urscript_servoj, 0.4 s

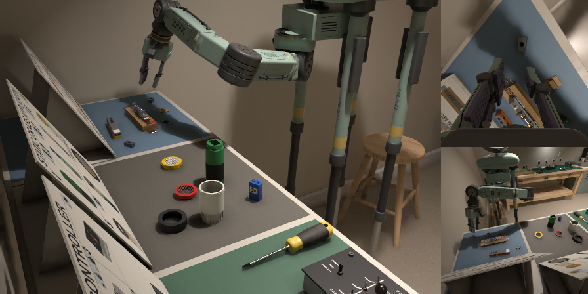R joints -42 101 70 116 -98 -87 44, 673 -179 942, 25 -23 -94, -81 48 -33, 31. Torso joints 583. Camera 939 1224 1404, -31 -83 -45, -94 35 0
servoj([-0.7349, 1.7668, 1.2178, 2.0273, -1.7090, -1.5116, 0.7681])
rq_move(189)
set_torso([0.583])

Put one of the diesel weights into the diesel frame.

servoj([-0.6355, 1.6894, 1.2434, 1.8195, -1.8829, -1.6020, 0.9124])
